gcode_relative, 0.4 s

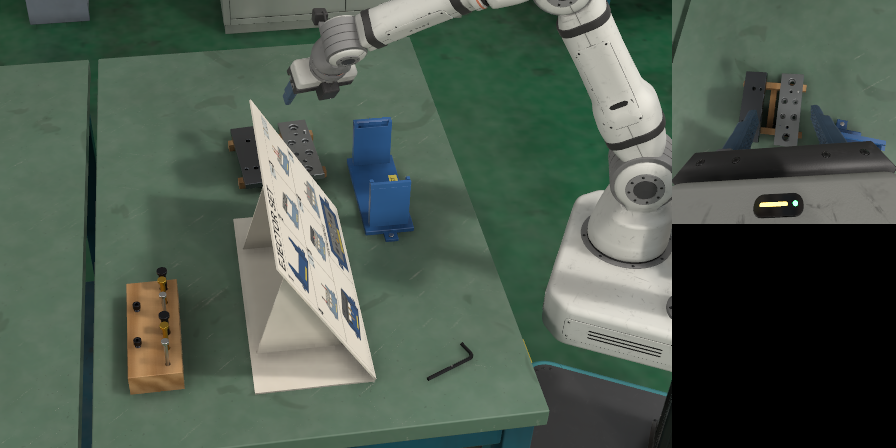R 675 23 1015, 44 -37 -82, -72 -69 -7, 68. Base. Camera 45 1618 2195, 25 -71 -66, -94 -35 1

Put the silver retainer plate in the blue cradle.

G91 G1 X24.9 Y-9.1 Z-72.3 A-0.1 B4.4 C-8.8 S68.3
